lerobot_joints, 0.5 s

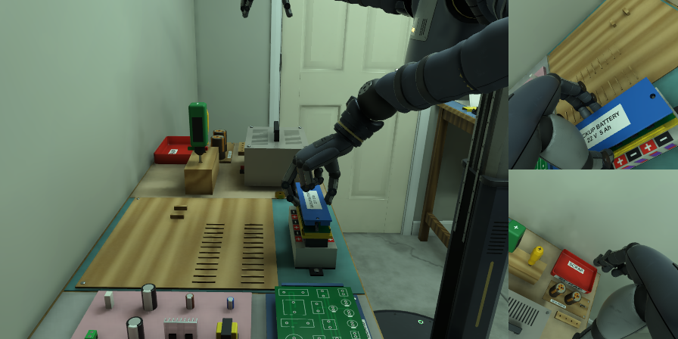R joints 100 47 -71 121 -106 98 -110, 484 -156 437, 0 0 -100, 100 0 0, 96, tips 15 -12 123, 21 106 124, 4 106 125, -13 107 122, -28 104 102. L joints 50 78 -94 135 11 -60 87, 378 293 99, 1 3 -100, -100 -6 -1, 46, tips 15 -15 124, 24 -75 125, 6 -76 125, -10 -42 56, -22 -42 51. Torso joints 837. Base. Camera 443 1026 430, 6 -93 -35, -100 -6 1
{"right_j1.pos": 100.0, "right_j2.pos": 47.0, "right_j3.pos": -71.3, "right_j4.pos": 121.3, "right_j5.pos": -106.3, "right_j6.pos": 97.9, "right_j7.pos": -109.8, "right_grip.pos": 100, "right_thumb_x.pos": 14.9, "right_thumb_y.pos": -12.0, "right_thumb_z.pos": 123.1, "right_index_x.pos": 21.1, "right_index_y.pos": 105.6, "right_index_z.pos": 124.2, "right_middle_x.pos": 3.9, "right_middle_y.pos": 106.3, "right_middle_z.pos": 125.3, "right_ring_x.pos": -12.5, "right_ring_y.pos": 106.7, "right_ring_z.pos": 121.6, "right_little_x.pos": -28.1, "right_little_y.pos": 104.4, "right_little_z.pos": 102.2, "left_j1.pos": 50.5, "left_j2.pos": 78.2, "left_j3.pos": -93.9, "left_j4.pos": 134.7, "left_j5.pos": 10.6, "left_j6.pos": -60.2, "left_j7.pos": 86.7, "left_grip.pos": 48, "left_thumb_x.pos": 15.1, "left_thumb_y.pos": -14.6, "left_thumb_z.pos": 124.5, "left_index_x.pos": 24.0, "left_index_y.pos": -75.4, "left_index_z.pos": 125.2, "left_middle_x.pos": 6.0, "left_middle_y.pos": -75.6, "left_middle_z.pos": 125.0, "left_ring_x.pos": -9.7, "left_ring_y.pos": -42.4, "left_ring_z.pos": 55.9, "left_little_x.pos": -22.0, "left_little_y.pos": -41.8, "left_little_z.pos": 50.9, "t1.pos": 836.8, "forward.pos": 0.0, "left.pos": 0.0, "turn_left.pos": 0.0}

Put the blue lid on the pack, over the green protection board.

{"right_j1.pos": 100.0, "right_j2.pos": 47.0, "right_j3.pos": -71.3, "right_j4.pos": 121.3, "right_j5.pos": -106.4, "right_j6.pos": 97.9, "right_j7.pos": -109.8, "right_grip.pos": 100, "right_thumb_x.pos": 14.9, "right_thumb_y.pos": -12.0, "right_thumb_z.pos": 123.1, "right_index_x.pos": 21.1, "right_index_y.pos": 105.6, "right_index_z.pos": 124.3, "right_middle_x.pos": 3.9, "right_middle_y.pos": 106.3, "right_middle_z.pos": 125.3, "right_ring_x.pos": -12.6, "right_ring_y.pos": 106.7, "right_ring_z.pos": 121.6, "right_little_x.pos": -28.2, "right_little_y.pos": 104.3, "right_little_z.pos": 102.2, "left_j1.pos": 49.7, "left_j2.pos": 77.6, "left_j3.pos": -94.0, "left_j4.pos": 134.0, "left_j5.pos": 9.6, "left_j6.pos": -60.1, "left_j7.pos": 87.3, "left_grip.pos": 32, "left_thumb_x.pos": 15.9, "left_thumb_y.pos": -23.7, "left_thumb_z.pos": 123.6, "left_index_x.pos": 23.4, "left_index_y.pos": -71.2, "left_index_z.pos": 124.7, "left_middle_x.pos": 5.9, "left_middle_y.pos": -71.7, "left_middle_z.pos": 124.2, "left_ring_x.pos": -9.9, "left_ring_y.pos": -41.9, "left_ring_z.pos": 56.4, "left_little_x.pos": -21.4, "left_little_y.pos": -41.0, "left_little_z.pos": 51.4, "t1.pos": 836.9, "forward.pos": 0.0, "left.pos": 0.0, "turn_left.pos": 0.0}
